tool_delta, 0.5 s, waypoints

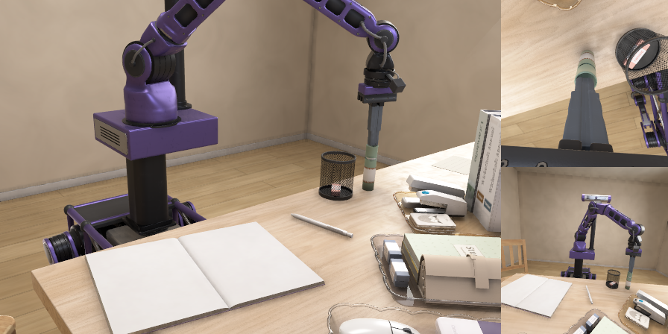R 303 315 1144, 3 100 7, -98 5 -19, 0. Camera 1193, 1 32 95, 100 -2 0

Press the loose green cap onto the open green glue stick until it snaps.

R498505529501512499500
